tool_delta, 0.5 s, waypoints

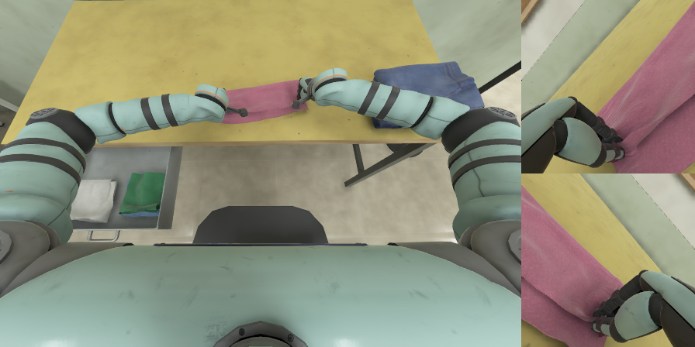R 142 504 449, -2 99 12, -14 -12 98, 0, tips 13 32 105, 18 41 105, 4 38 105. L -124 505 407, -1 99 12, 14 12 -98, 0, tips 13 -31 105, 18 -41 105, 3 -38 105. Base. Head 0 63. Camera 1322, 0 95 32, 100 0 0

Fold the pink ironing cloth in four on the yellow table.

R500502494508500500500t505535480i496477486m501489493 L500498493492499500501t505463479i496524486m502511493 B500500500 E500499
